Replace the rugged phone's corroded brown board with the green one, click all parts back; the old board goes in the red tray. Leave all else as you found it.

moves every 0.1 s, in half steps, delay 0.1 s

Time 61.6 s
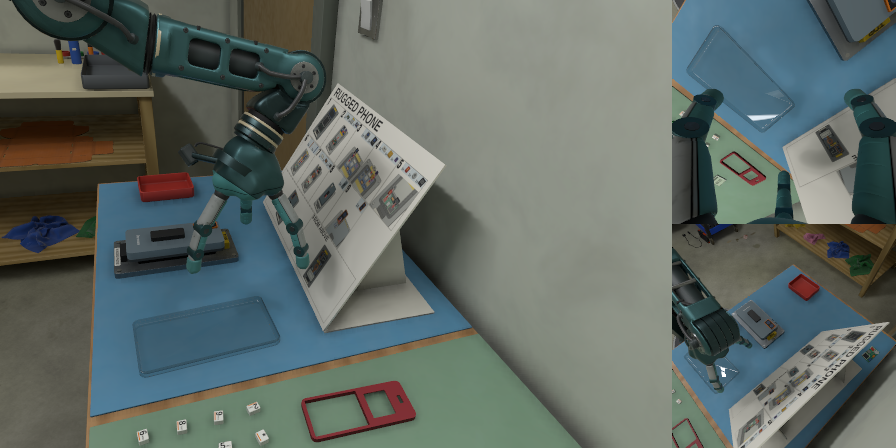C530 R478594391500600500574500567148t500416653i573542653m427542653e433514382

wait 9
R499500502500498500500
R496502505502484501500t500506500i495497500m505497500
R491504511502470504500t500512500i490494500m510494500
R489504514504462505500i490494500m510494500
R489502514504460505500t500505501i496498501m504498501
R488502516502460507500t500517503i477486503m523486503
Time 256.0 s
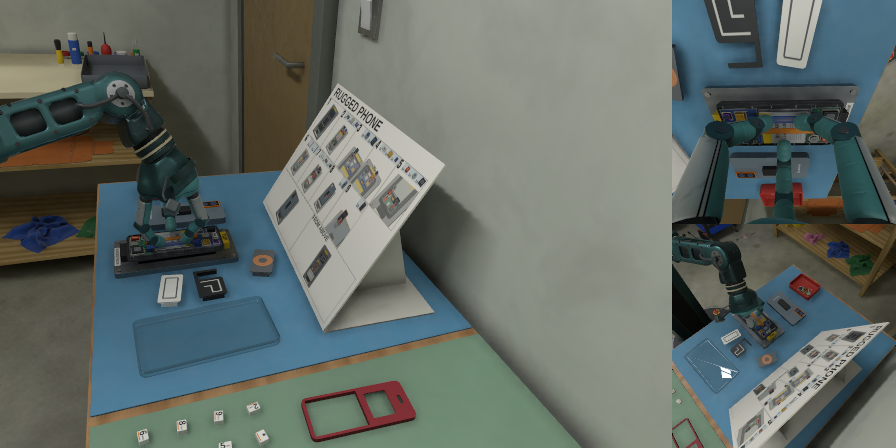C530 R440612422495599513401493514030t500477652i520512652m480512653e380556370

hold
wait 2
R499512502i501501501
R500520500t500500501
R500524500i501501501
R498528499t500499501
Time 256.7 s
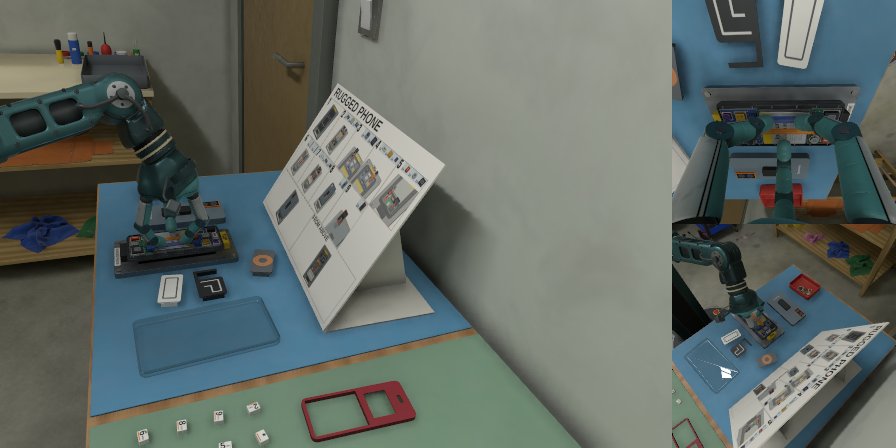C530 R440612422496599513401494514030t500477652i520512652m480512653e380556370

R497520500
R497510500
R499498502
R497488500t500498501
R497488500i502501501
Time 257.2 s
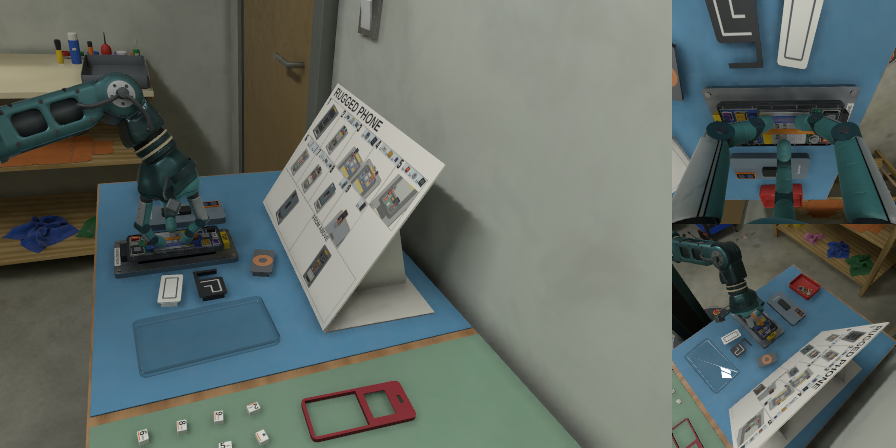C530 R440612422495599512401493514030t500477653i521512653m480512653e380556370

Rt500499500i499500500
Rt500501500
hold
hold
hold
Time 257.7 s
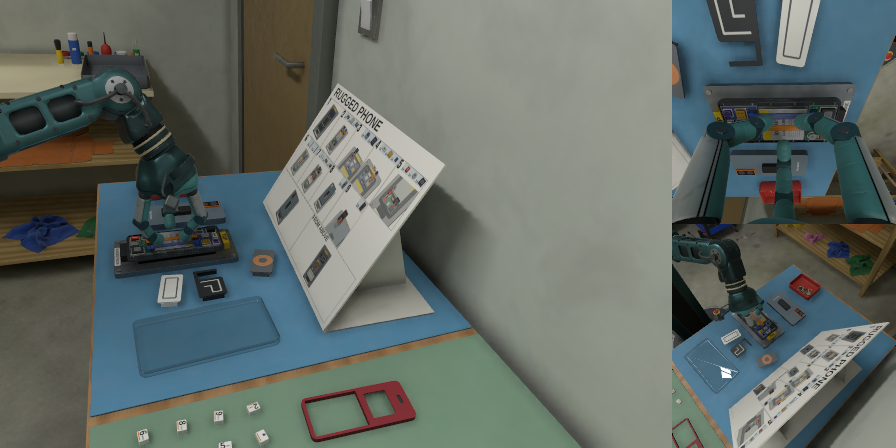C530 R440610422495599513401493514030t500477653i520512653m480512653e380556370

R510492490498500499500t500495500i504502500m496503500
R523486477496498499500t500493500i506503500m494503500
R542488459494498498500
R555496444491498496500
R561510436489498494500
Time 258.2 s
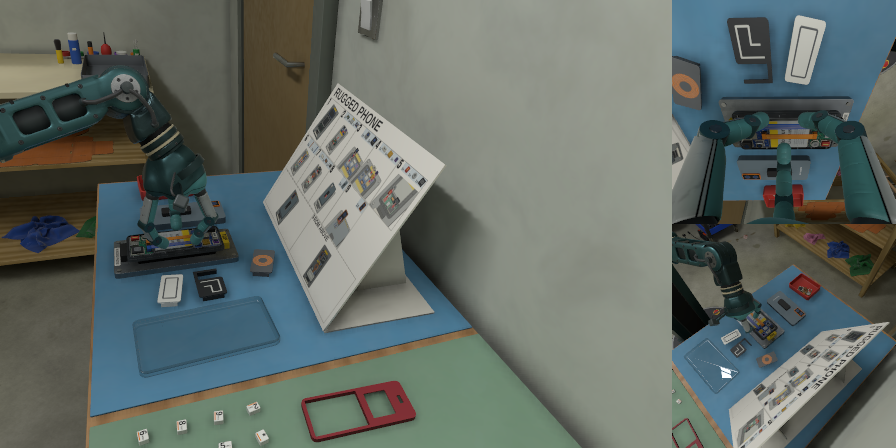C530 R447608415496600509401495513043t500470653i525515653m475515653e382556369

R561520436486498495500
R554526443488498496500
R544526453491500496500
R531520466495500496500
R524514475
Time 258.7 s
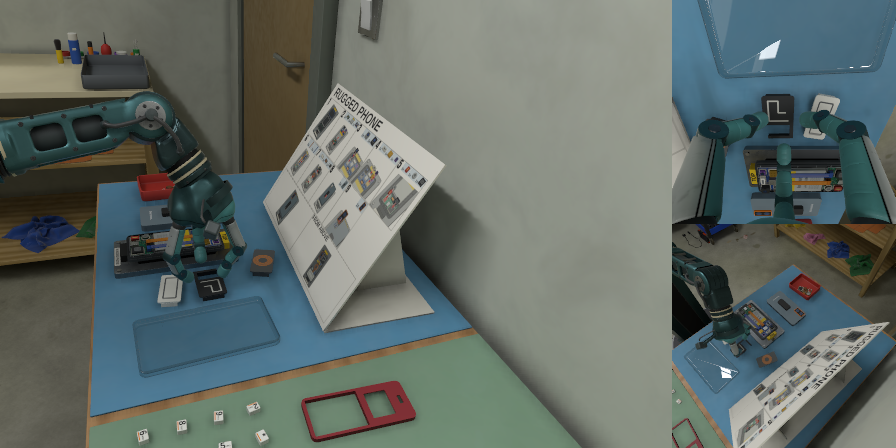C530 R460614402499600500401499512043t500470653i526515653m474515653e386555369

R513508487
hold
hold
R499508502498500499500
R499516502
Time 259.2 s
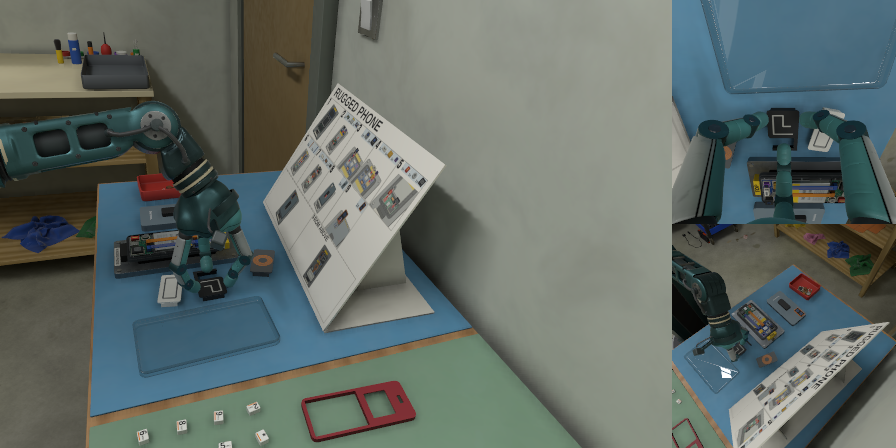C530 R462616399500600500401500512043t500470653i526515653m474515653e387555368

R500518500
R500514500
hold
hold
hold
Rt500504500i497498500m502499500
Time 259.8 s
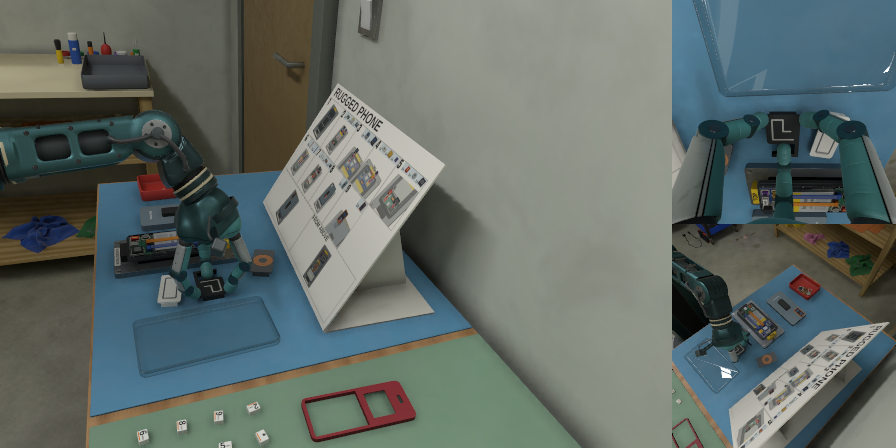C530 R462618399500600500401500512043t500470653i526515653m474515652e387555368

Rt500506500i495497500m507496500
Rt500506500m509495500
Rt500507500i495497500m505497500
Rt500502499i497499499m502499499
Rt500506497i493496497m506496497
Rt500509496i489494495m510494495
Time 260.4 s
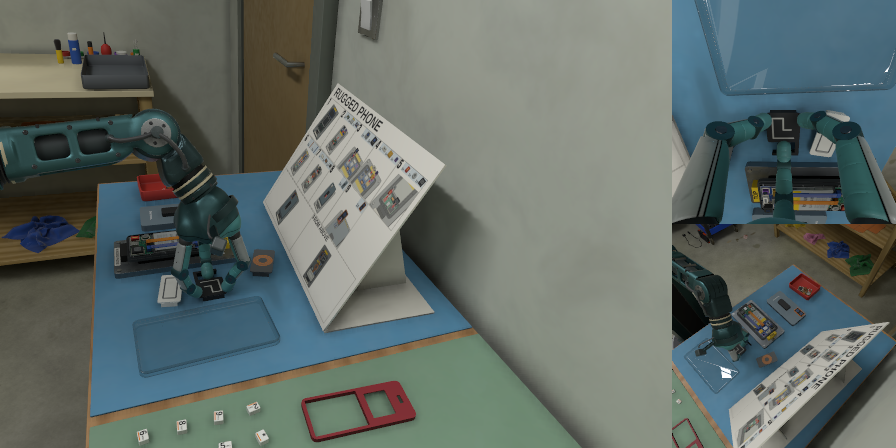C530 R462618400501600500401501512037t500474654i524514654m477513654e387555368

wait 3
R501500498
R500492500
R497476510
R492460524
R487450543
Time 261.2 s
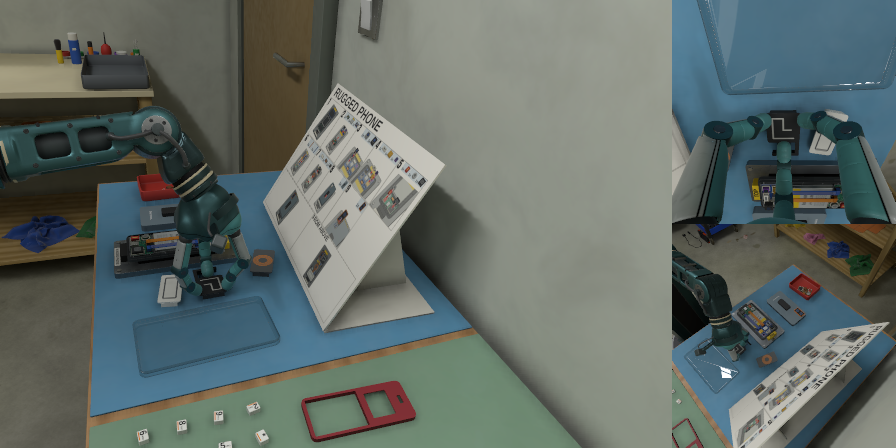C530 R462616400500600500401500512037t500474653i524514653m477513653e387555369

R482448559500502500500
R477460576
R477478583
R476494577
R480502565
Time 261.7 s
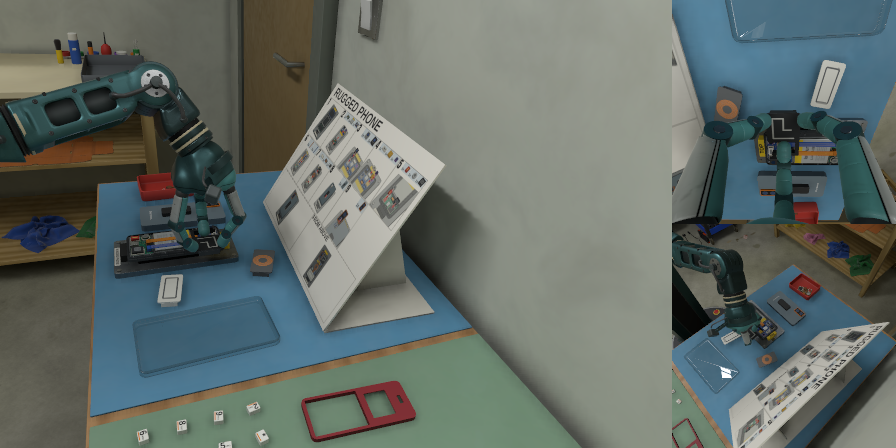C530 R456606418501600499401501513037t500474653i524514653m477513653e389552377

R486510545
R492514527500502500500
R496510512
hold
hold
